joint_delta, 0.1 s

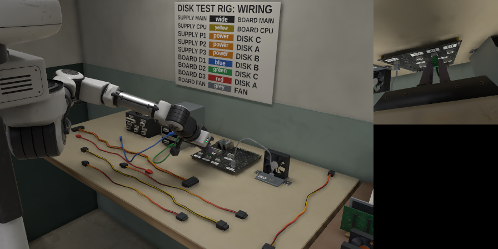R joints -59 95 104 118 -43 -61 -80, 821 23 50, 69 5 -72, -7 100 0, 15. Torso joints 651. Base. Camera -4 -715 549, 66 67 -34, 71 -70 0

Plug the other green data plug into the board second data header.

R503484514493521504497486 T507
